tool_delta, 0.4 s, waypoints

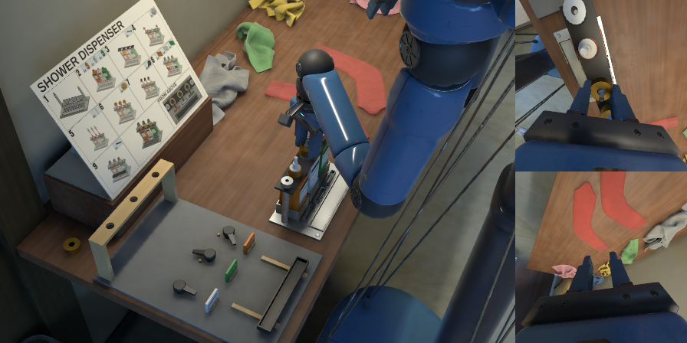R 315 789 1371, -16 90 40, -92 0 -39, 32. L 127 949 1033, 0 100 0, -59 0 81, 37. Base. Camera 1910, 1 71 71, 100 -1 0

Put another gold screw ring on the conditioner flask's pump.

R499500500 L500500501500500608464 B500500500
